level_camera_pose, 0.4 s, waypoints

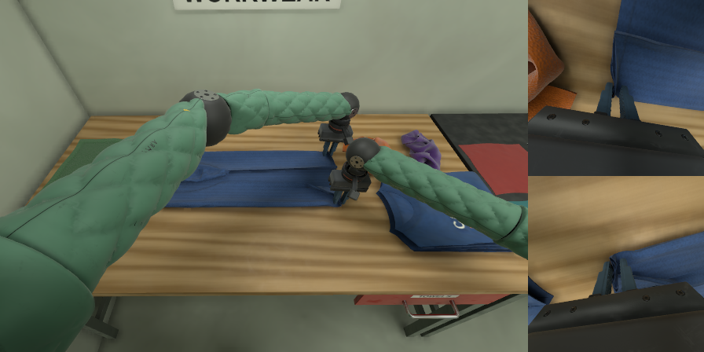R 245 689 503, -9 100 0, -100 -9 -1, 15. L 243 688 727, -9 100 0, -100 -9 0, 14. Base. Head 0 48. Camera 1504, 0 75 66, 100 0 0
R561672376491600500400491499015 L561672432491600500400491500014 B500500500 E500500

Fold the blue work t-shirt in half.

R560673376491600500400491499007 L559673432491600500400491500008
